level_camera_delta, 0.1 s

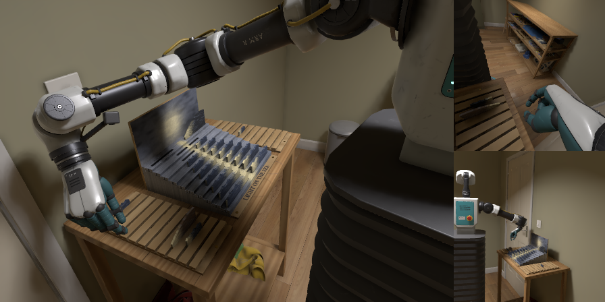R -241 397 408, 28 94 20, 22 14 -97, 0, tips 17 49 121, 21 75 125, 7 43 74, -10 40 66, -22 39 60. Base. Camera 1354, -3 52 86, 100 6 0

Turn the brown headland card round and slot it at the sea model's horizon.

R511504506494492497500t499499500i500500500m500500500r500500499l500500500 B500500500
